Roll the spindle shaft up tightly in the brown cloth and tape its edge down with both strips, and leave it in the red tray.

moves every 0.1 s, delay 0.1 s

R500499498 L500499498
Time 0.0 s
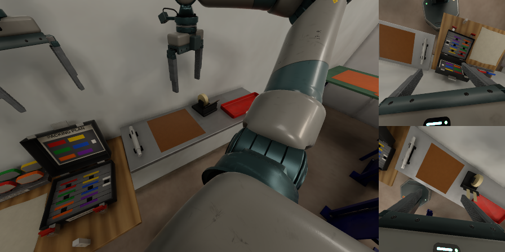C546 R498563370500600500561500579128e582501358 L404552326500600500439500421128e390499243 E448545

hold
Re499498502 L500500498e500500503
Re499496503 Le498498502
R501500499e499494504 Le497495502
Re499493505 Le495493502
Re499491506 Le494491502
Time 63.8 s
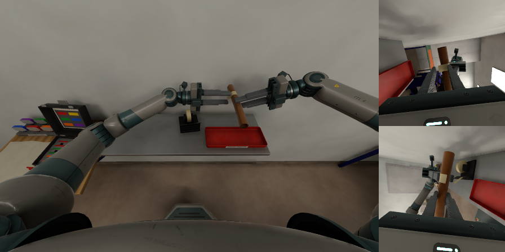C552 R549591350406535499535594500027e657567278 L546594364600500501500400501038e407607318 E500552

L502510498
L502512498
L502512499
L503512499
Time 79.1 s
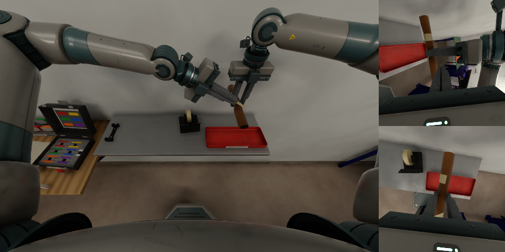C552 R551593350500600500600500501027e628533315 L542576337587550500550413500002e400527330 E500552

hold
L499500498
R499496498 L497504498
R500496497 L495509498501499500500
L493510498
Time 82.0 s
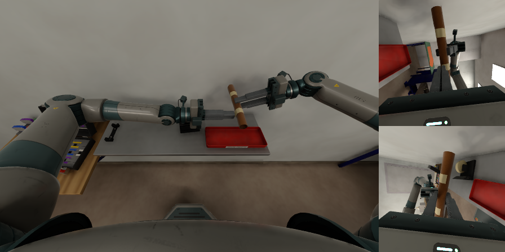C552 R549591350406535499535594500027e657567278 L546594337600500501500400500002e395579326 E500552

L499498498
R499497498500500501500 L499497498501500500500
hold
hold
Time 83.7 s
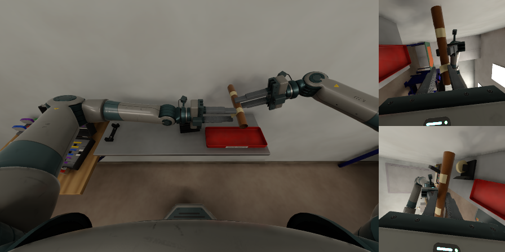C552 R549591350406535499535594500027e657567278 L546595337600500501500400500038e396580326 E500552

L503512497
L502513498
L503513498
L505511498
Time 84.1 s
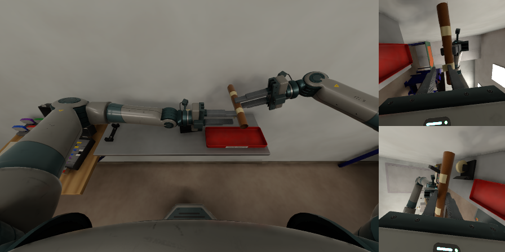C552 R549591350406535499535594500027e657567278 L547599337600500501500400500038e397582326 E500552

L508508498
L512504498
L511502499
L494502498500500503500e498486504
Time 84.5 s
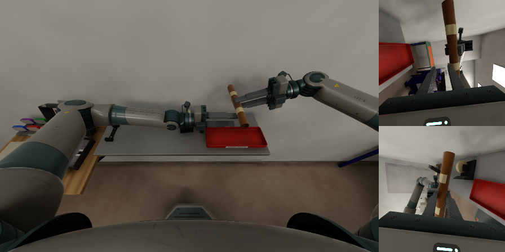C552 R549591350406535499535594500027e657567278 L551602337600500501500400500037e400585326 E500552

L475499499500500507500
R498499499501500496500 L469484499501500512500
R499499499501500490500 L477467498501500517500
R499498498501500484500 L490460498500500521500
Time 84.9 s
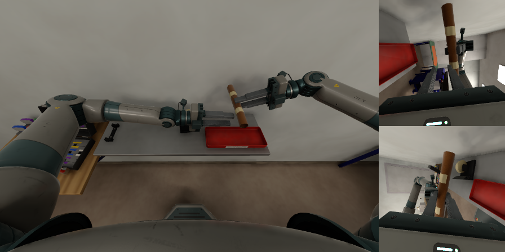C552 R549591350408539499539592500027e657566279 L544598337599511501511401500038e394575326 E500552

R500498498500500480500 L500464497500500523500
R501499498500500479500e493477519 L508475497500500523500
R501499500500500479500 L512485496500500523500
R501499499501500480500 L516496497500500523500
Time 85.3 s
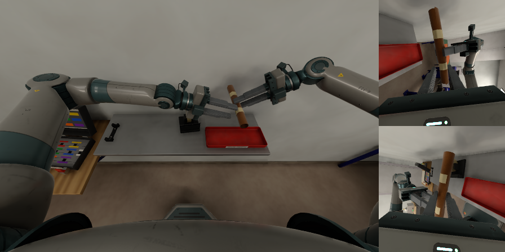C552 R549592350419559499559581500027e655559283 L545589337594535501535406500038e398557331 E500552

R500498499501500481500 L518503497500500522500
R500497499501501484500 L518507497500500521500
R500497499500501488500 L516508497500500519500
R500497499500500493500 L510506498500500514500
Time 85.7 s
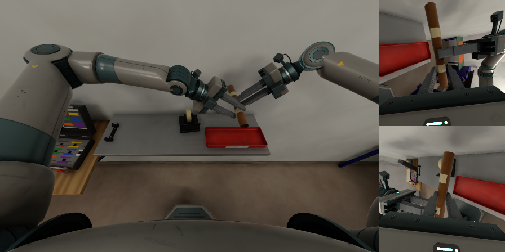C552 R549592350432574500574568501027e652554289 L551591337583556500556417501038e411541336 E500552

hold
R499497499500500499500
hold
hold
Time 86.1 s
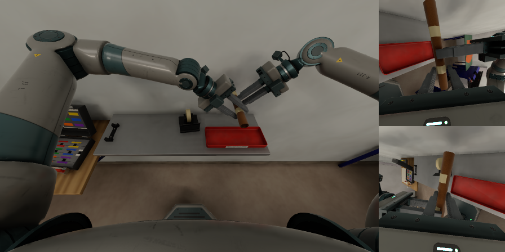C552 R549592350435576500576565500027e652553290 L553592337579562500562421501038e415537336 E500552

R499497498 L499499498501500500462
hold
hold
L499499498500500500500
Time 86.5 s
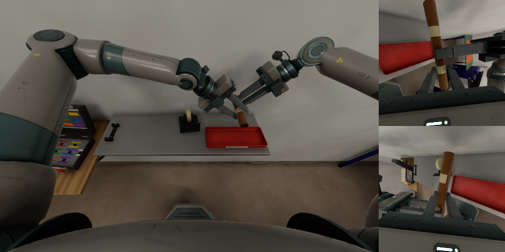C552 R549592350435576500576565500027e652553290 L553592337579562501562421500038e415537336 E500552

hold
hold
L499498498500500500511
hold
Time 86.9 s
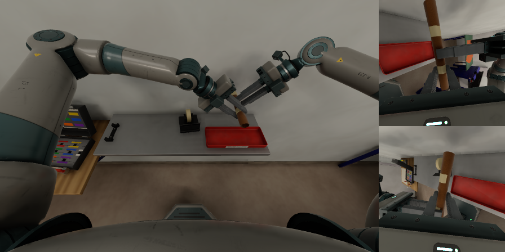C552 R550592350435576500576565500027e652553290 L553592337579562500562421501038e415537336 E500552

R499497498500500501500 L499499498500500499500
R498497498500500507500 L500499499500500492500e492515500
R498496499500500514500 L500498499500500485500
R498496499500500520500 L499498499500500480500
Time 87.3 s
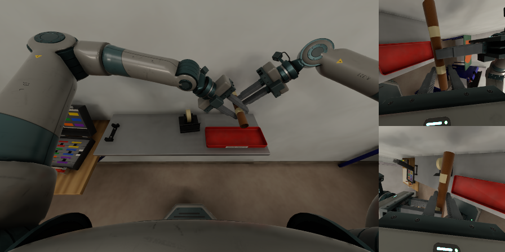C552 R549593350430572499572570500027e653555288 L553592337582557500557418501038e413541336 E500552

R499496499500500522500 L499498498500500477500
R498496499501500523500 L499498498500500476500
R498496499501501523500 L499498498501500476500
R498496499500501523500 L499497497501500476500
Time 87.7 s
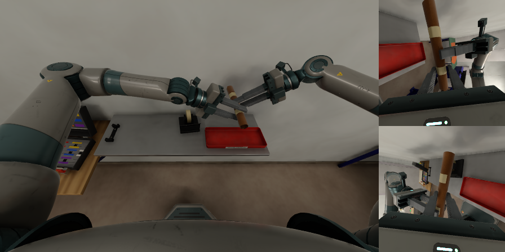C552 R549593350415552499552585501027e656562281 L553592337594534500534406501038e405562334 E500552

R499496499500501522500 L499497497500500477500
R500496499500500515500 L499498498500500483500
hold
hold
